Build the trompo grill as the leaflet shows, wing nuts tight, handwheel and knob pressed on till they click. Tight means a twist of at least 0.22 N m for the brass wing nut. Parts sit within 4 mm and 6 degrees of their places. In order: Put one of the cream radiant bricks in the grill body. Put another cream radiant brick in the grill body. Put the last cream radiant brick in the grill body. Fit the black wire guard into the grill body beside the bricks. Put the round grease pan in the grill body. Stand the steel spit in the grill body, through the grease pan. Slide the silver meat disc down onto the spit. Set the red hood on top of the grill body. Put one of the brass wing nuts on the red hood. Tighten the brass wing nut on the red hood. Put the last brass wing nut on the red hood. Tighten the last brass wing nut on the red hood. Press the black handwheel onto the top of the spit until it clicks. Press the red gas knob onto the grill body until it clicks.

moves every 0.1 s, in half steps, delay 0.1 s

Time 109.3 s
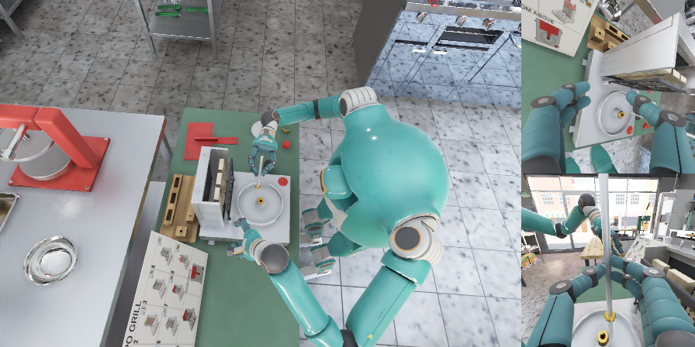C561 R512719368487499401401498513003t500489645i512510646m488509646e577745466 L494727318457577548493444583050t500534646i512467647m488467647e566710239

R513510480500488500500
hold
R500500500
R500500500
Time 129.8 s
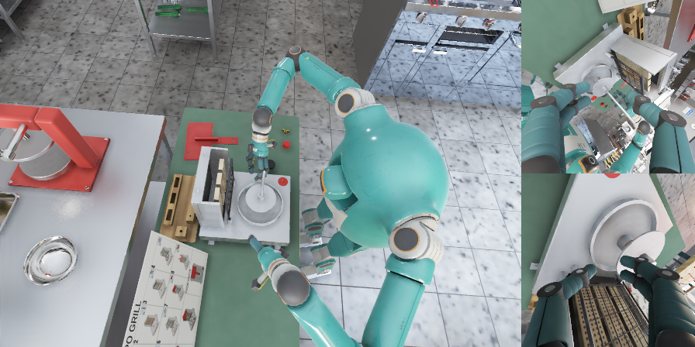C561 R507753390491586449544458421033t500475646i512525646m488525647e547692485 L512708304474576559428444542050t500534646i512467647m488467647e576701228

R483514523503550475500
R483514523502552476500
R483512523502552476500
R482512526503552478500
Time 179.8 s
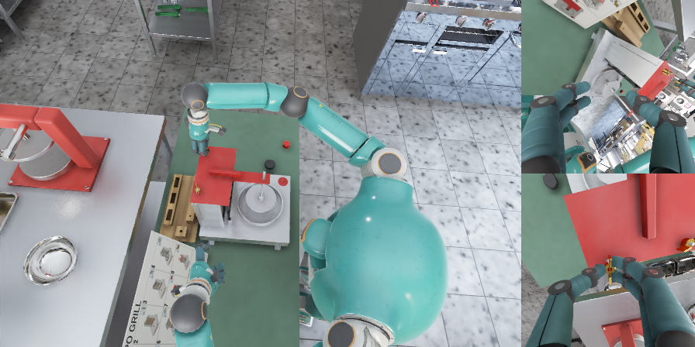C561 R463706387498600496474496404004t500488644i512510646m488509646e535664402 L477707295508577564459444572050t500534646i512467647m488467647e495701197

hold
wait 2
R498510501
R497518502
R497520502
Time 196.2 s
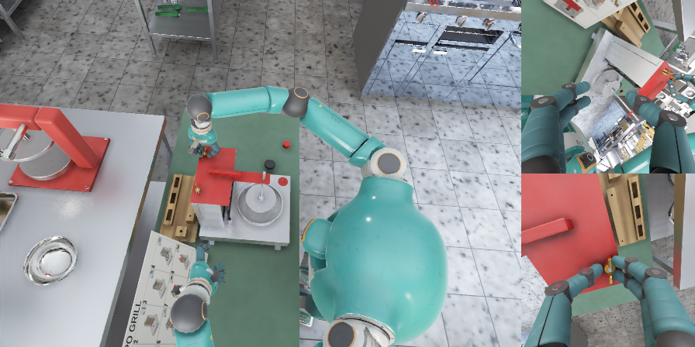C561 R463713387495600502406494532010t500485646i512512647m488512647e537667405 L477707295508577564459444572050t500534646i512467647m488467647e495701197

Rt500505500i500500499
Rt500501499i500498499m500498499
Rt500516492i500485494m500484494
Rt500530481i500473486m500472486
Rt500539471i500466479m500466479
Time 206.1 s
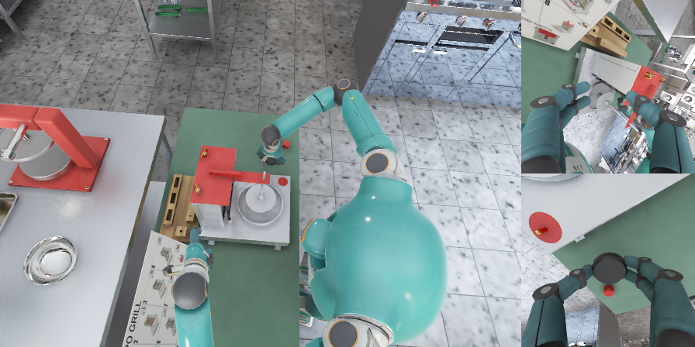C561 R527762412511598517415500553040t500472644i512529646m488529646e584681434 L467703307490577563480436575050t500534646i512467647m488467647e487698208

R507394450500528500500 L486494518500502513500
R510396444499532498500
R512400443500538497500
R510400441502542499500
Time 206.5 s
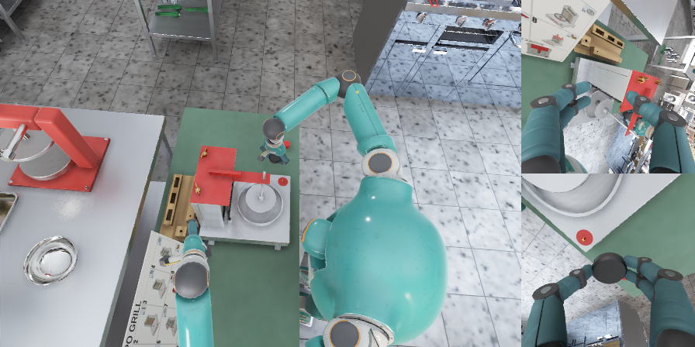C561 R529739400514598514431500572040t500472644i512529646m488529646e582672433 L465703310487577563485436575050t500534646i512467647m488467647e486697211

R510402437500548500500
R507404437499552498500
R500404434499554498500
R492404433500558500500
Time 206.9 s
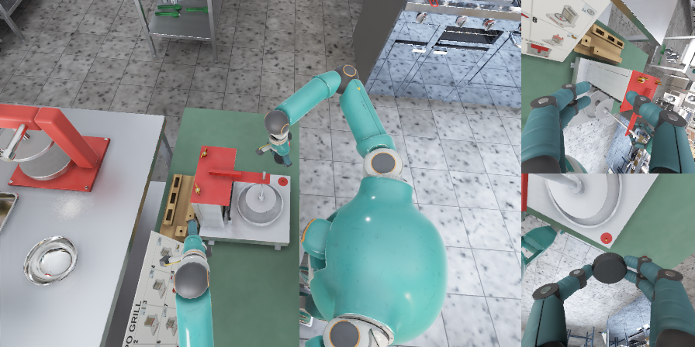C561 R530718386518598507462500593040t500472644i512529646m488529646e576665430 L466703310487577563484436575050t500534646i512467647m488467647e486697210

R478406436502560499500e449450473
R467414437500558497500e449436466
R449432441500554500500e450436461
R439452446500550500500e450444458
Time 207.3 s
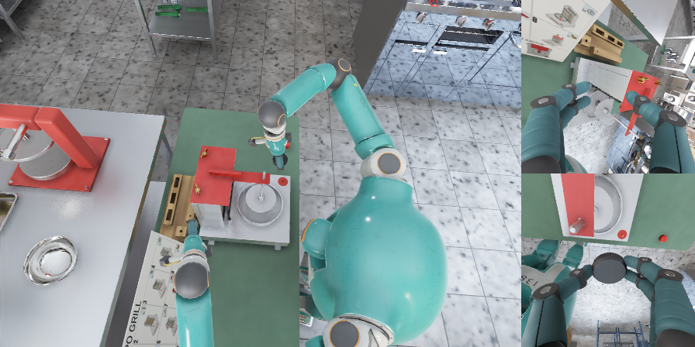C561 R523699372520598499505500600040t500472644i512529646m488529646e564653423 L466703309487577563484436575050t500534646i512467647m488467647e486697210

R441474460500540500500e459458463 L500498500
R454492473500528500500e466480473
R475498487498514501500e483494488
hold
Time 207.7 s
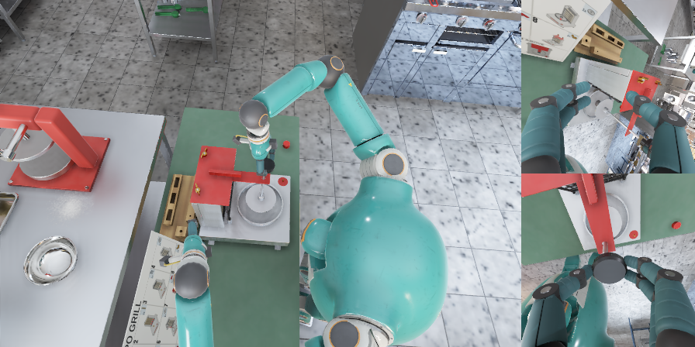C561 R513696365520598495526500596040t500472644i512529646m488529646e557647417 L465702309487576563484436575050t500534646i512467647m488467647e486697210

hold
hold
hold
hold
Rt500542478i500464485
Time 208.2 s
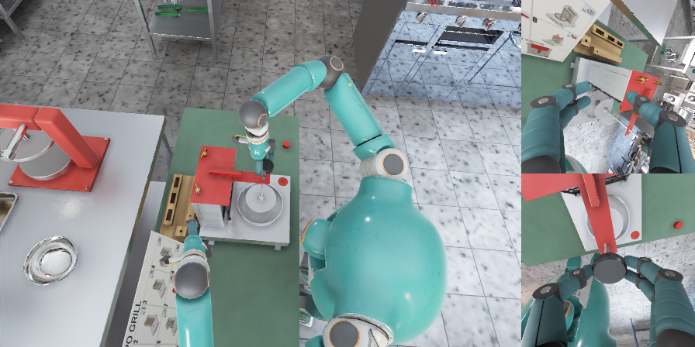C561 R513696365519598494526500596040t500472644i512529646m488529646e558647417 L465702309487577563484436575050t500534646i512467647m488467647e486697210

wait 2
R498506497504500505500
R495514494505500506500
R498518494502500506500
R499520498
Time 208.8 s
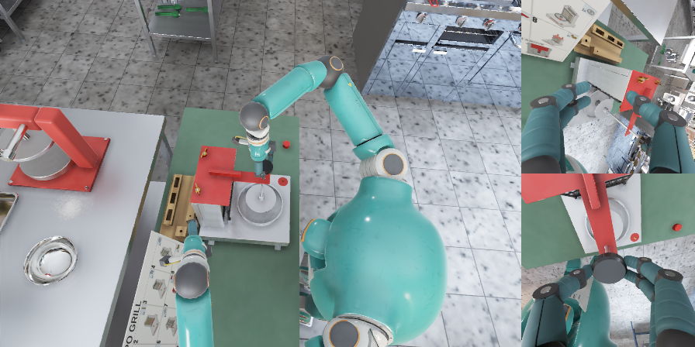C561 R513698364516599497526499596040t500472644i512529646m488529646e557647417 L466702309487576563484436575050t500534646i512467647m488467647e486697210

R501522502500500500500 L500500500
R500524500
R500514500
R500504500
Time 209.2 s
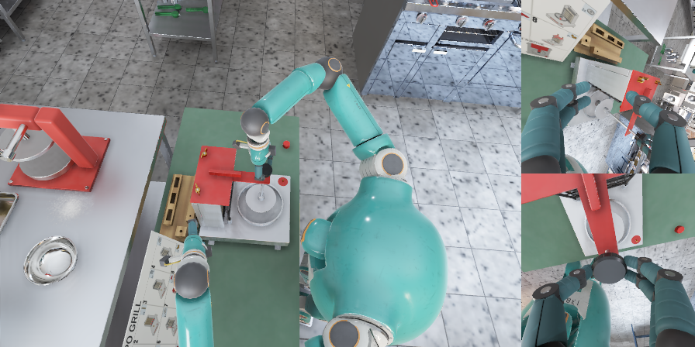C561 R512702364516599497526499596040t500472644i512529646m488529646e557649418 L466702309487577563484436575050t500534646i512467647m488467647e486697210

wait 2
R500508500
R500514500
R500520500
R500526503
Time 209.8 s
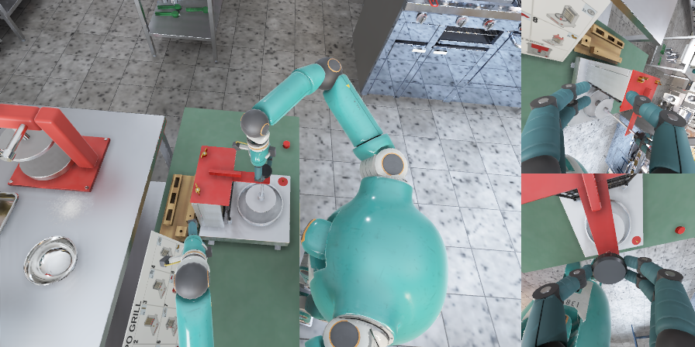C561 R512703364515599497526499596040t500472644i512529646m488529646e557649418 L466702309487576563484436575050t500534646i512467647m488467647e486697210

R500530503t500542477i500465486m500464485
R500534503
hold
hold
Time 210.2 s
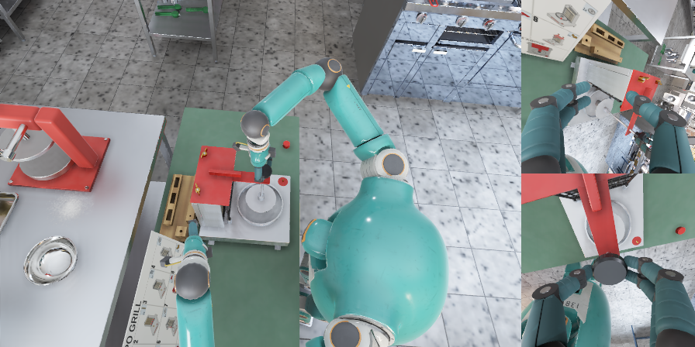C561 R512703364515599497526499596040t500472643i512529645m488530645e557649418 L466703309487576563484436575050t500534646i512467647m488467647e486697210

R501522504
R501510504
R500498503
R501490502
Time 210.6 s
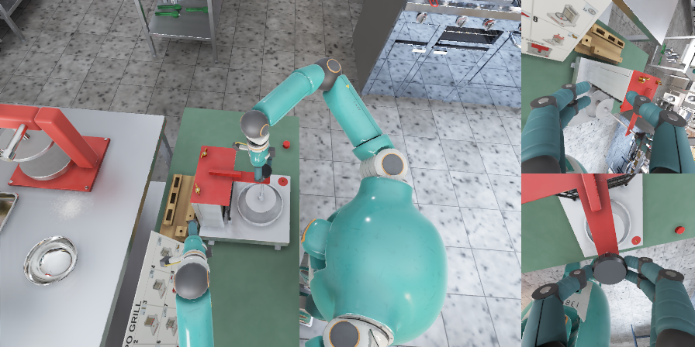C561 R512703364516599497526499596040t500472644i512529646m488530646e557649418 L465703309487577563484436575050t500534646i512467647m488467647e486698210

R501490502
R501490502
hold
hold
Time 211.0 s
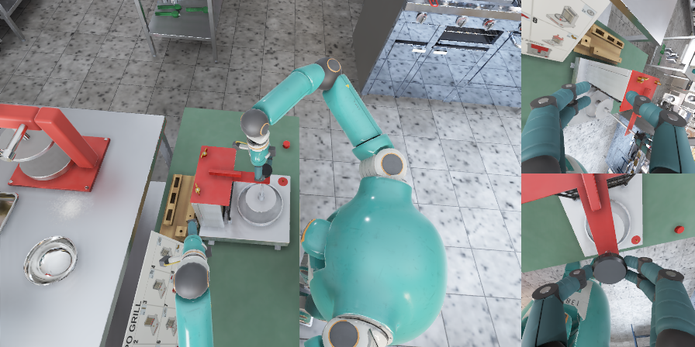C561 R513702364516599497526499596040t500472644i512529646m488530646e557649418 L466702309487576563485435575050t500534646i512467647m488467647e486697210

hold
R498500501
R498504501t500533485i500473491m500472491
Rt500512497i500490498m500490498
Rt500499500i500501500m500501500
Rt500498500i500502500m500502500
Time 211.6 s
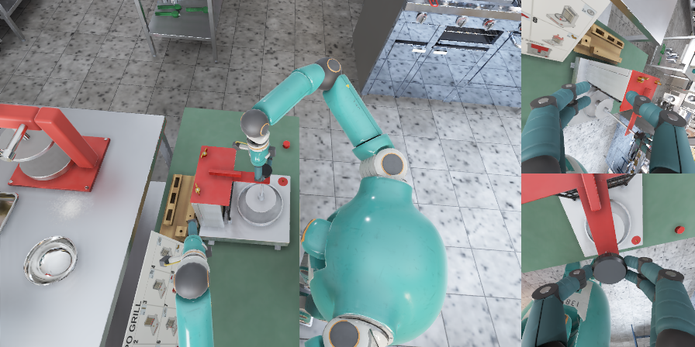C561 R512703364516599497526499596042t500471644i512530646m488530646e557649418 L465702309487576563485436575050t500534646i512467647m488467647e486697210

Rt500498500i500503500m500503500
R500500500t500497500i500504500m500504500
Rt500492500i500508500m500507500
Rt500491501
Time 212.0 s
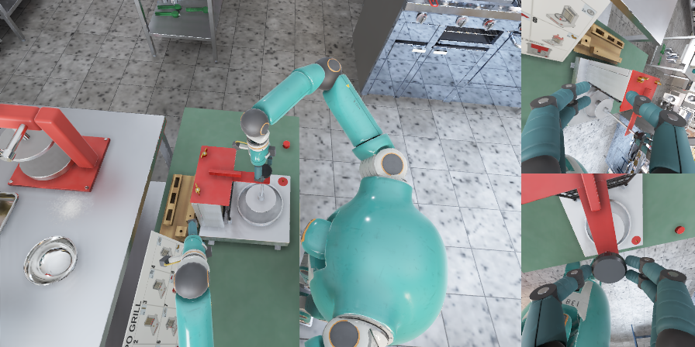C561 R512702364516599497526499596049t500467644i512533646m488534646e557649418 L466702309487576563485436575050t500534646i512467647m488467647e486697210

Rt500494501i500505500
hold
R500498500m500501501
R500478500
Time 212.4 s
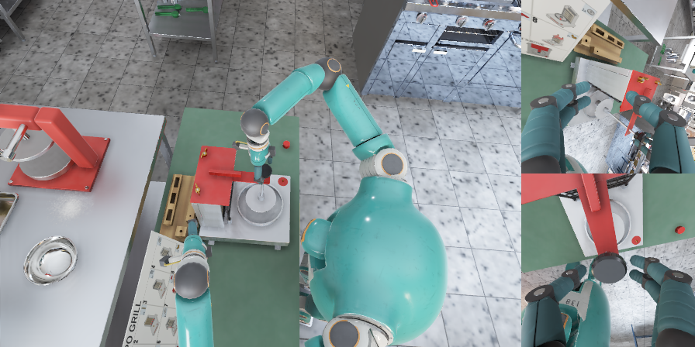C561 R512702364516599497526499596062t500460645i512539646m488539646e557649418 L466702309487576563484436575050t500534646i512467647m488467647e486697210

R500458500
R500454500
R502462499
R500478500
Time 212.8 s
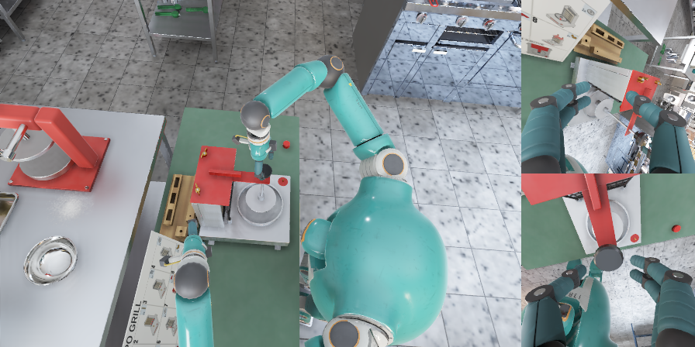C561 R513693364516599496526499596062t500460645i512539646m488539647e558646417 L466702309487576563485436575050t500534646i512467647m488467647e486697210

hold
hold
Re503492498
Re511476494
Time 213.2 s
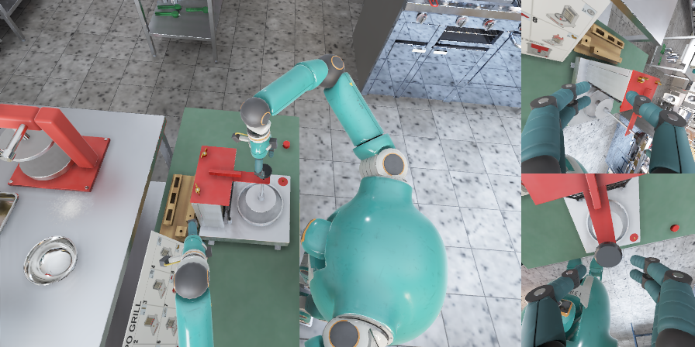C561 R512693364516599497526499596062t500460645i512539646m488539647e558645416 L465702309487577563484436575050t500534646i512467647m488467647e486697210

Re514462489
R502502499e513458485
Re516458485
Re517456482
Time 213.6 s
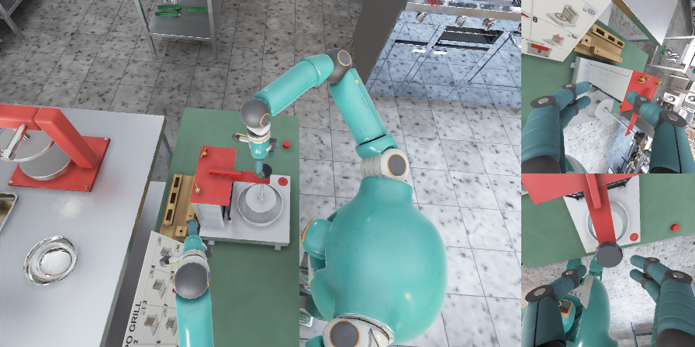C561 R513692364515599497526499596062t500460645i512539646m488539647e561636414 L465702309487576563485436575050t500534646i512467647m488467647e486697210

R500502500e513458480
Re510460480
Re512460476 Le502496499
Re513460475
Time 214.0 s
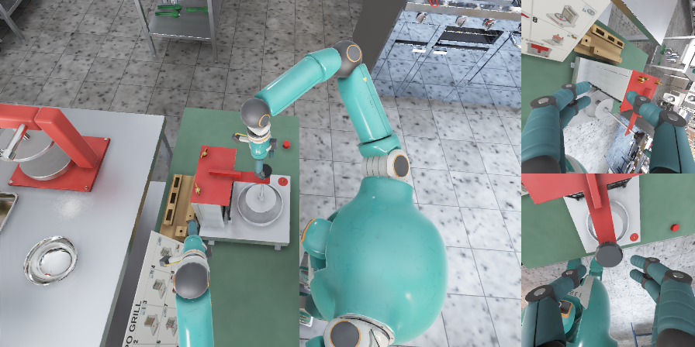C561 R512692364515599497526499597062t500460645i512539646m488539647e564627409 L465702309487576563485435575050t500534646i512467647m488467647e487697210

Re509470478
hold
R500498500500500500500
hold
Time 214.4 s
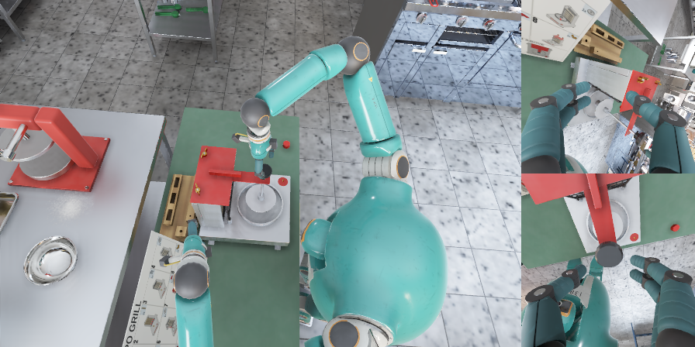C561 R512692364515599497526499597062t500460645i512539646m488539647e566623406 L466702309487576563485436575050t500534646i512467647m488467647e486697210

hold
R491498527t500503500i500498500m500497499 L523512500497490490500
R480500559501498502500t500505500i500497500 L550524502495480476500
R475510585501498504500t500517497i500487499m500487498 L571532504490474467500
R476522600499496506500t500504500i500497500m500497500e519522528 L584536504488468461500
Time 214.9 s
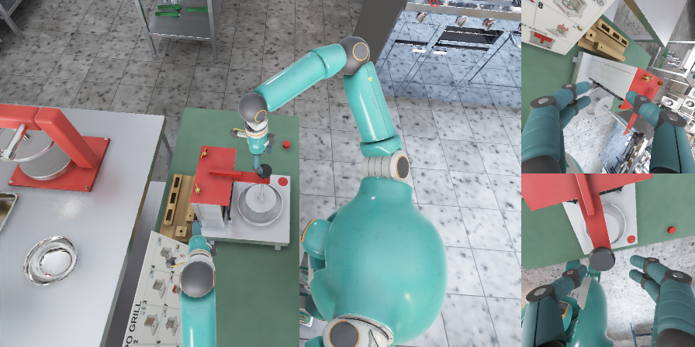C561 R510693373515599497525499597057t500463645i512537646m488537646e567626410 L473706310490579560470440574050t500534646i512467647m488467647e486698211

R486546599500496507500t500515497i500487499m500487499 L588540503485464461500
R495566592502496506500t500493502i500504501m500504501 L588540503485462461500
R502586584502496506500t500493501m500504501 L585542503485464464500
R503590576500498507500 L575534503486466468500
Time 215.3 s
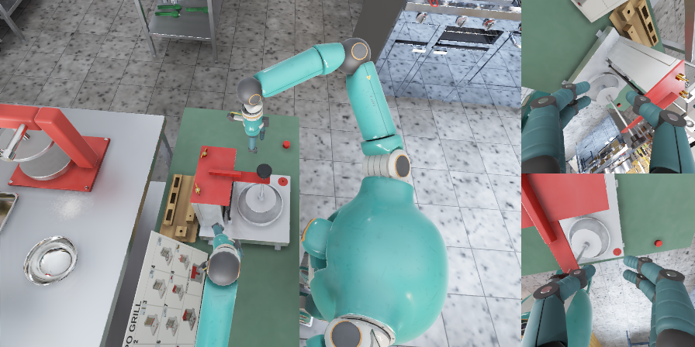C561 R507704394511599498523499597041t500472645i512530646m488530646e571634418 L492715310499587550436461566050t500534646i512467647m488467647e485700217

R506594571500500507500i500503500 L560526502486472475500
R505596569503500508500m500501500e510536523 L544520501489480483500
R507596568503500508500e510534520 L523510500495490491500
R511596567502502509500e513536520
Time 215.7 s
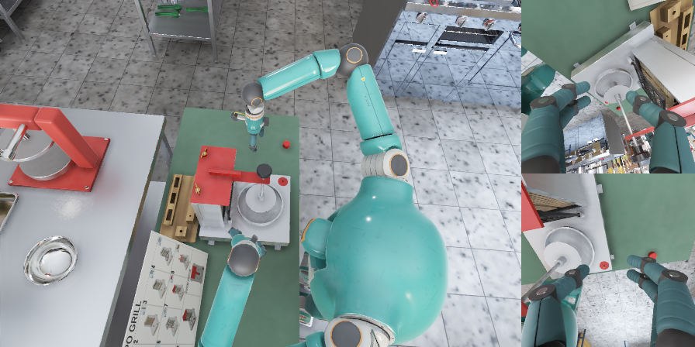C561 R508725410506600499522499598053t500464645i512535647m488535647e574643423 L504720311505590543420478556050t500534646i512467647m488467647e484703222

R517592568501502512500e521536521
R527590568501502512500
R543594565502502509500
R550582562503502510500e552544525
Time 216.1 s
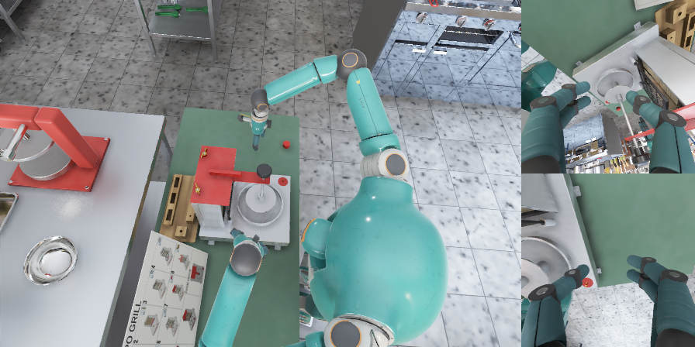C561 R513746425499600500523500597053t500464645i512535646m488535647e579651428 L504721311505590543420478555050t500534646i512467647m488467647e484703221

R564580557503504510500 L500500500
R573576555502504509500
R577570551502502509500
R583568549503502508500
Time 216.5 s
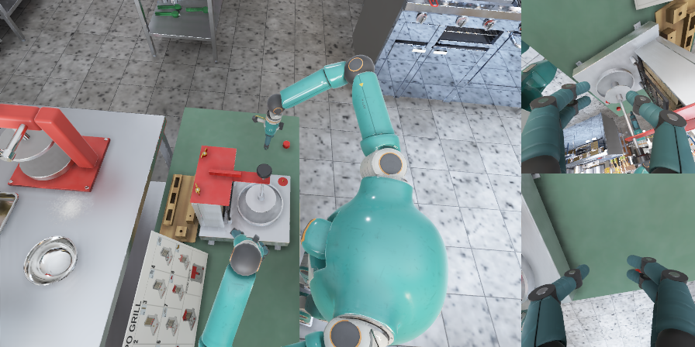C561 R527763438493600502525500597054t500464645i512535646m488535647e591659432 L504720311505590543420478555050t500534646i512467647m488467647e484703221

R583562545502502506500
R576554540501502504500
R560542529501502504500
R542528518
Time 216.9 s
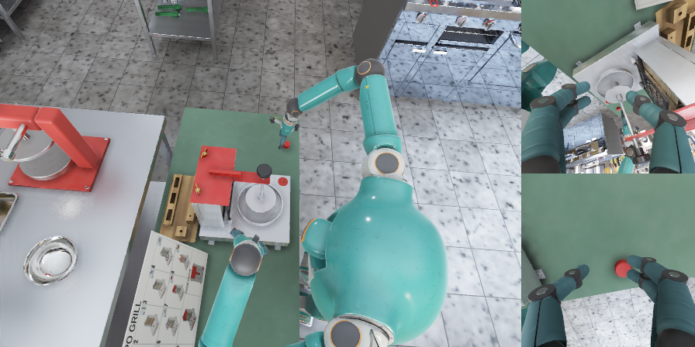C561 R544775447489599503526500597054t500464645i512535646m488535647e600662433 L504720311505590543420478555050t500534646i512467647m488467647e484703221

R521514511
hold
hold
hold
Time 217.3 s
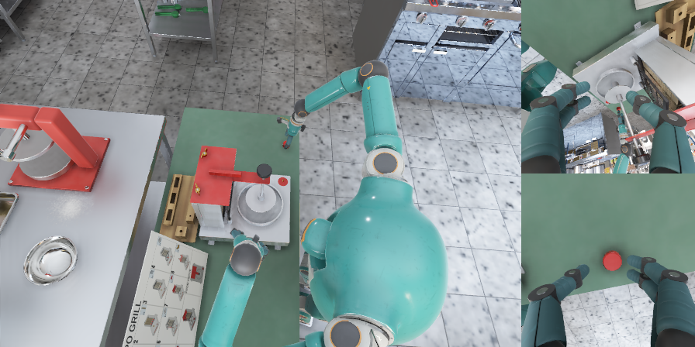C561 R548778449488599503526500597054t500464645i512535646m488535647e601663433 L504720311505590543420478555050t500534646i512467647m488467647e484703221

hold
R500512507t500504500i500496500m500496500
R503524513t500509499i500493499m500493499
R503530510t500503500i500497500m500497500
R500530503t500511498i500492499m500491499
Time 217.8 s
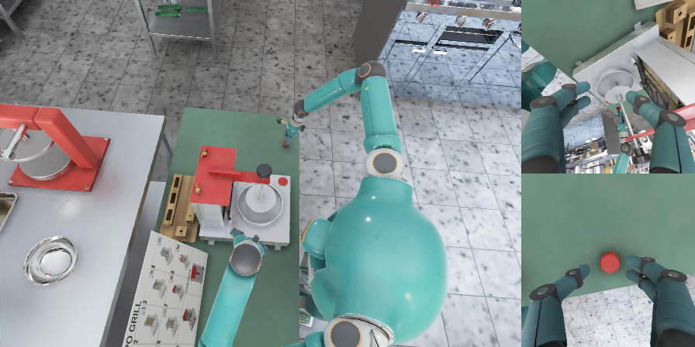C561 R549781451488599504526500597045t500469645i512531646m488531646e599665434 L504720311505590543420478555050t500534646i512467647m488467647e484703221

R500530500t500498500i500501500m500501500
R500526500
R500516500t500495501
Ri500502501
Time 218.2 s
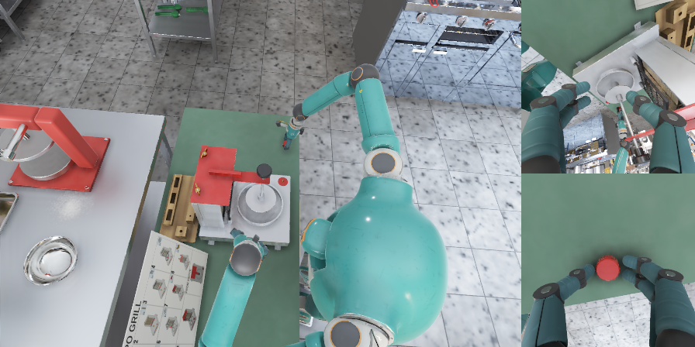C561 R549787451488599503526500597043t500469645i512530646m488530646e596668434 L504720311505590543420478555050t500534646i512467647m488467647e484703221

hold
Rt500503500i500497500m500496500
Rt500504500i500495500
Rt500504500i500495500
Rt500504500i500495500m500496500
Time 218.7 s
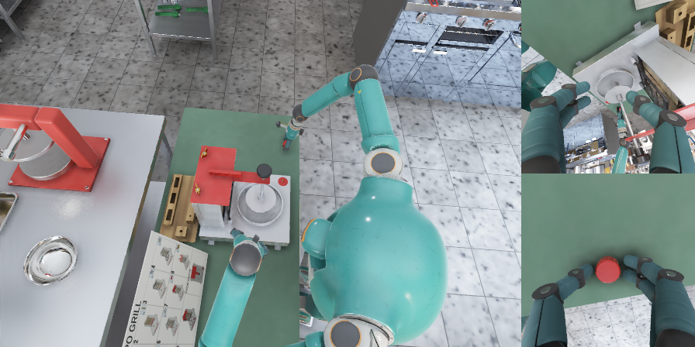C561 R549788451488599504526500597040t500471645i512528647m488528646e596668434 L504720311505590543420478555050t500534646i512467647m488467647e484703221

Rt500504500i500495500m500496500
Rt500504500i500495500m500496500
Rt500504500i500495500m500496500
Rt500504500i500495500m500496500
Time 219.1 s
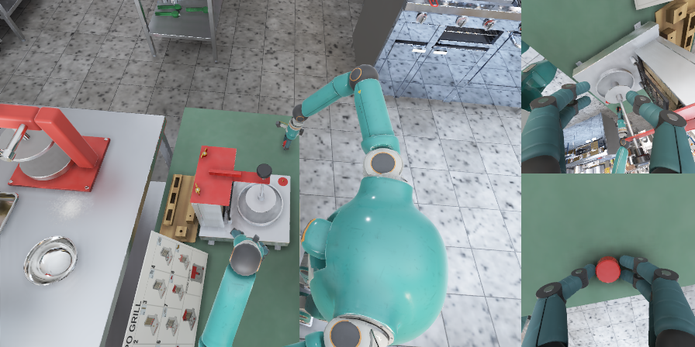C561 R549787451488599504526500597031t500475645i512523647m488524646e596668434 L504720311505590543420478555050t500534646i512467647m488467647e484703221

Rt500504500i500495500m500496500
Rt500499500i500500499m500496500
Rt500508498i500494498m500495499
Rt500525489i500481492m500483493
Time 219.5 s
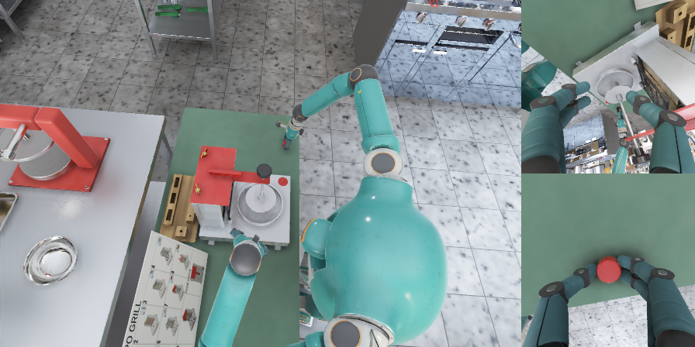C561 R549787451488599504526500597028t500476646i512521647m488521647e596668434 L504720311505590543420478555050t500534646i512467647m488467647e484703221

Rt500539478i500470486m500472487
Rt500541474i500467484m500467484
Rm500467484
Rm500466483
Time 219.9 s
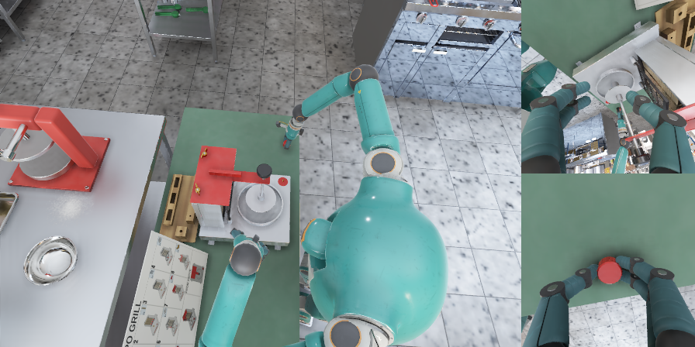C561 R549787451488599504526500597021t500481644i512518646m488520646e596668434 L504720311505590543420478555050t500534646i512467647m488467647e484703221

Rt500538476
hold
hold
R490482487e513498500
R478462474500496500500
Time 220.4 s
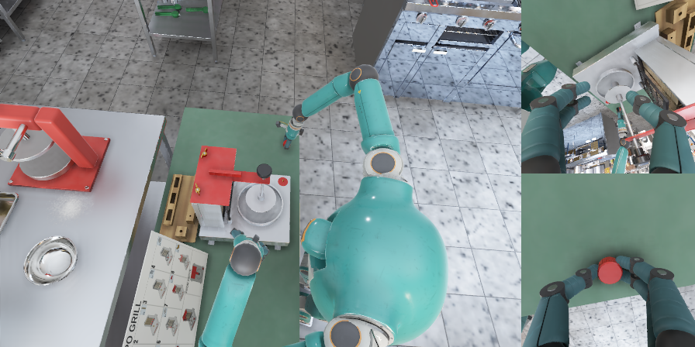C561 R548786450488599503526500597021t500481644i512518646m488520646e597668434 L504720311505590543420478555050t500534646i512467647m488467647e484703222

R459458453500492500500
R440462432500488500500
R435468419500486500500
R436466413500484500500
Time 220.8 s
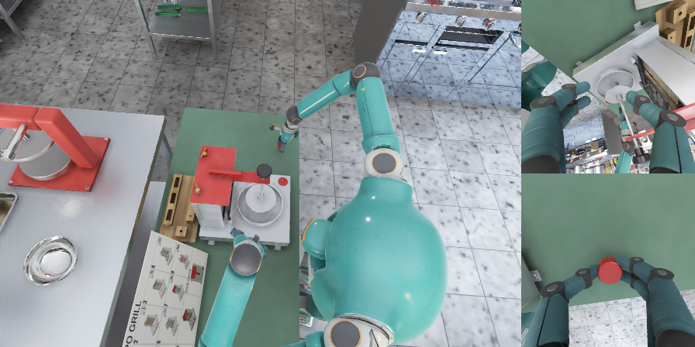C561 R536778437487599503518500598021t500481644i512518646m488520646e594665434 L504720311505590543420478555050t500534646i512467647m488467647e484703222

R443464410500482500500
R449464408500478500500e461490495
R458464403500474500500e455486491
R469464400500470500500
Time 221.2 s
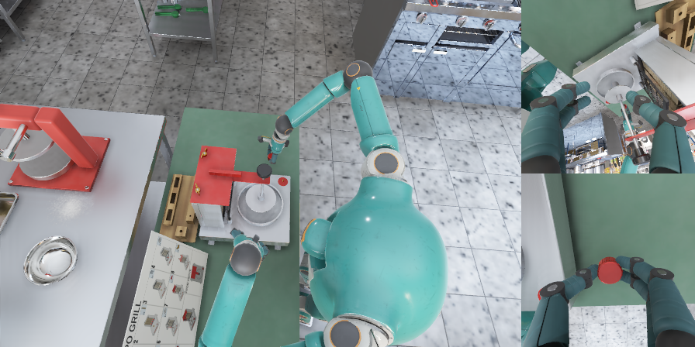C561 R525770416487599501502500600021t500481644i512518646m488520646e586663432 L504720311505590543420478555050t500534646i512467647m488467647e484703222

R493464402500460500500
R518470405499452498500
R545480427498456501500
R566498452498464501500
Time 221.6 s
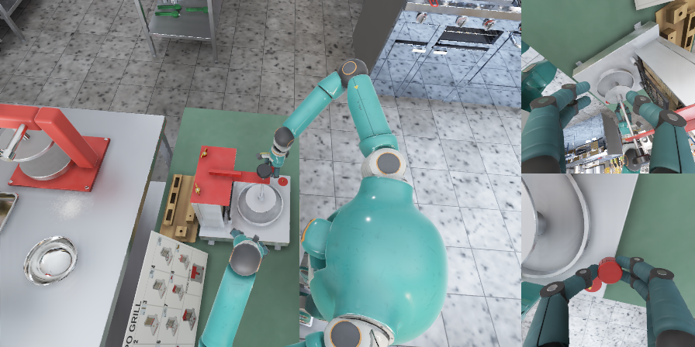C561 R528764396487599497471500596021t500481644i512518646m488520646e585660432 L504720311505590543420478555050t500534646i512467647m488467647e484702221

R565510473500476500500
R547512486499486498500
R524508495499494498500
hold
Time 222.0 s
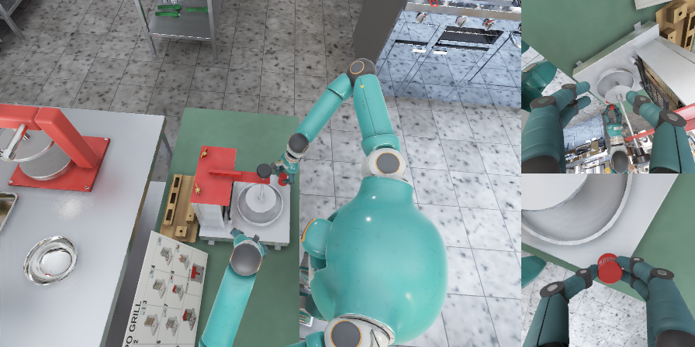C561 R539766392488599495459500591021t500481644i512518646m488520646e591661433 L504720311505590543420478555050t500534646i512467647m488467647e484702221

hold
R500500500
Rt500538477m500465482
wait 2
R500506500505500496500e482494499
R501510502510500493500
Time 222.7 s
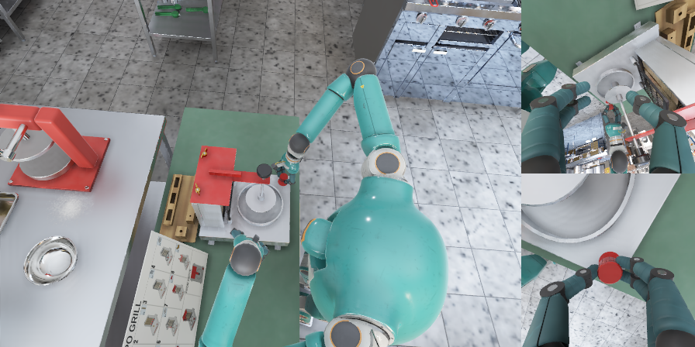C561 R539766392489599496459499591021t500481644i512518646m488520646e589661432 L504720311505590543420478555050t500534646i512467647m488467647e484702221

R501512502510500493500
R501514502506500495500
R500516500
R500516500502500499500
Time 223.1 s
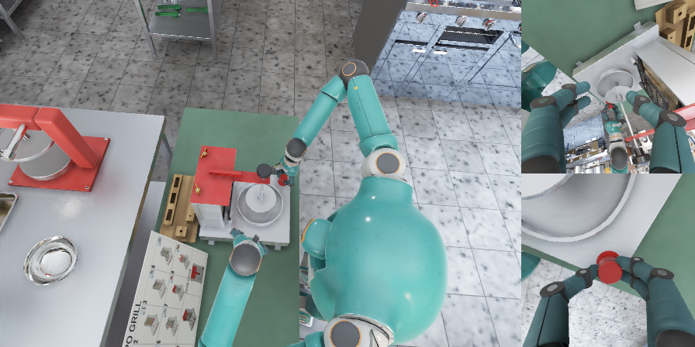C561 R539769393493600501459496591021t500481644i512518646m488520646e584662432 L504720311505590543420478555050t500534646i512467647m488467647e484702221

R500518500
R500520500
R500514500
hold
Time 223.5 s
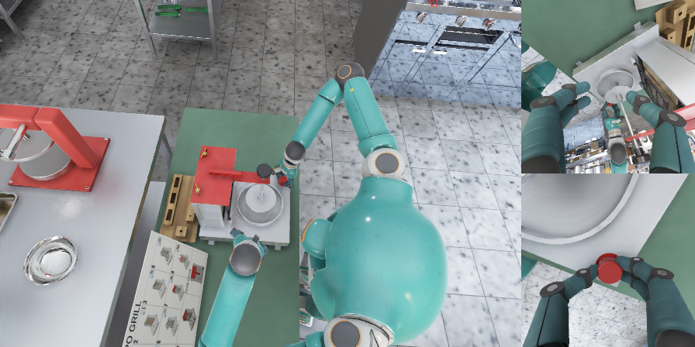C561 R539772393493600501458496591021t500481644i512518646m488520646e582664432 L504720311505590543420478555050t500534646i512467647m488467647e484702221

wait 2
R500510500
R500516500
R500522500500500500500
R500528500t500538476i500468484m500467484
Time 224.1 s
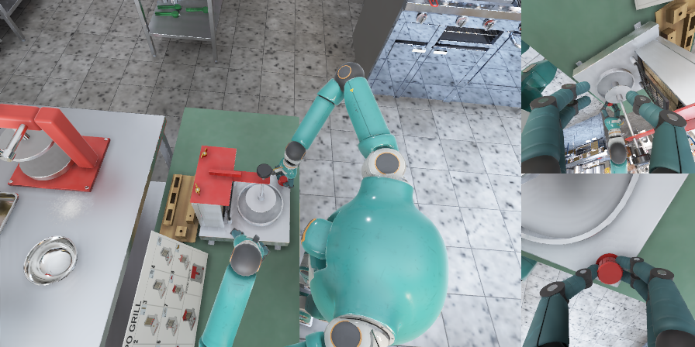C561 R539773392493600502459496591021t500481643i512518645m488520646e581665432 L504720310505590543420478555050t500534646i512467647m488467647e484702221

R501532502
R501534502
R501532502
R502528503
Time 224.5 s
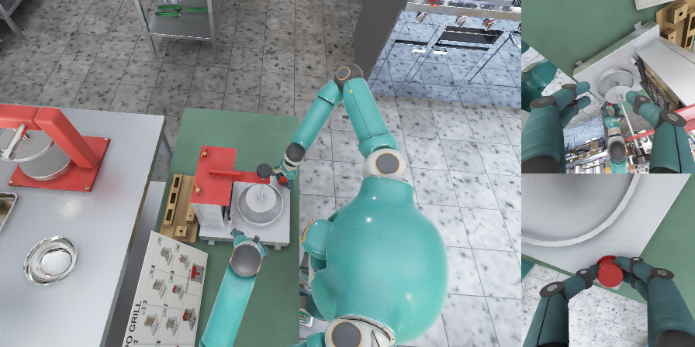C561 R539774392492600502459495591020t500482643i512517644m488522645e581666432 L504721310505590543420478555050t500534646i512467647m488467647e484703221

R502518503
R502508503
R502498503
R502490503
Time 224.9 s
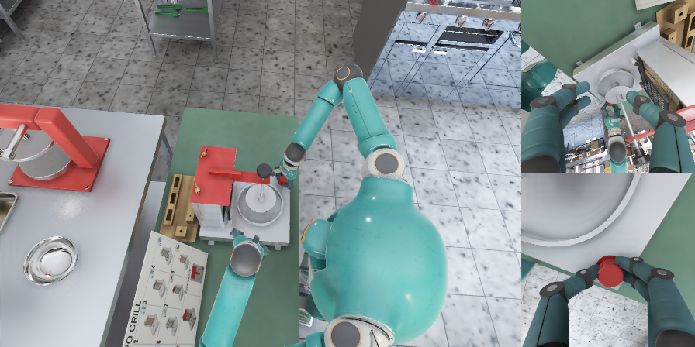C561 R539774392493600502459495591020t500482643i512517645m488521645e581665432 L504721311505590543420478555050t500534646i512467647m488467647e484703221

R503490500
hold
hold
hold
